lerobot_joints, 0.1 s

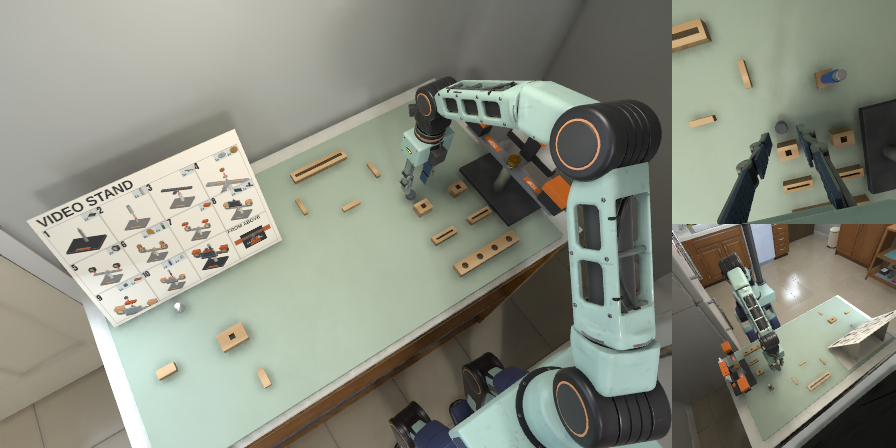R joints 24 46 16 85 -15 51 -2, 581 -127 81, -1 0 -100, 0 -100 0, 45. Torso joints 376. Base. Camera 169 357 987, 40 -25 -88, -52 -85 0
{"j1.pos": 23.7, "j2.pos": 46.1, "j3.pos": 16.4, "j4.pos": 85.4, "j5.pos": -15.4, "j6.pos": 51.2, "j7.pos": -2.1, "grip.pos": 33, "t1.pos": 376.1, "forward.pos": 0.0, "left.pos": 0.0, "turn_left.pos": 0.0}

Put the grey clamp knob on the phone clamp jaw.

{"j1.pos": 23.1, "j2.pos": 47.2, "j3.pos": 16.1, "j4.pos": 85.8, "j5.pos": -15.7, "j6.pos": 49.3, "j7.pos": -1.4, "grip.pos": 33, "t1.pos": 376.2, "forward.pos": -0.1, "left.pos": 0.0, "turn_left.pos": 0.0}
